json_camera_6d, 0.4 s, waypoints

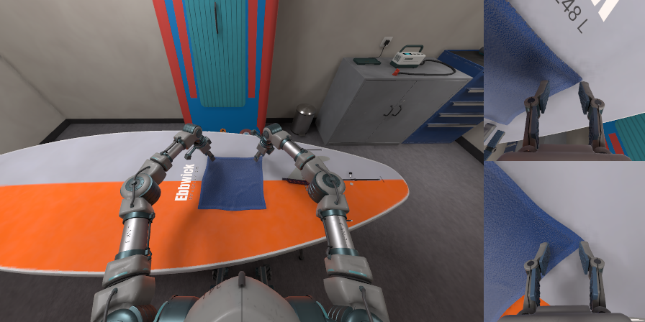R 99 -25 909, -18 48 86, 70 -55 45, 46. L -182 -29 912, 18 47 86, -70 -56 45, 46. Base. Head 0 51. Camera 1587, 0 -62 -78
{"right": {"position": [0.099, -0.025, 0.909], "rotation": [-0.688, -0.685, 0.239, 0.704, -0.550, 0.449], "gripper": 0.046}, "left": {"position": [-0.182, -0.029, 0.912], "rotation": [-0.694, 0.683, -0.228, -0.698, -0.559, 0.447], "gripper": 0.046}, "base": [0.000, 0.000, 0.000], "head": [0.000, 0.895]}

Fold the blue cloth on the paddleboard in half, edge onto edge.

{"right": {"position": [0.098, -0.023, 0.914], "rotation": [-0.686, -0.688, 0.237, 0.706, -0.550, 0.446], "gripper": 0.046}, "left": {"position": [-0.180, -0.025, 0.918], "rotation": [-0.691, 0.686, -0.227, -0.701, -0.560, 0.442], "gripper": 0.046}, "base": [0.000, 0.000, 0.000], "head": [0.001, 0.895]}
